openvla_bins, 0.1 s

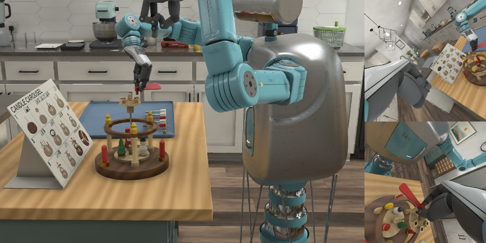R -147 -118 1561, -16 97 17, 61 24 -75, 0, tips 16 36 124, 16 58 125, 6 45 63. L -67 -216 1116, -22 89 40, 86 37 -34, 0, tips 21 -44 80, 17 -47 124, 6 -43 74. Base. Camera 626, 0 -96 -30

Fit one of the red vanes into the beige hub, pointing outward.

128 128 128 128 127 128 0 128 128 128 128 128 128 128 128 128 128 128 128 128 128 128 0 128 128 128 128 128 128 128 128 128 128 128 128
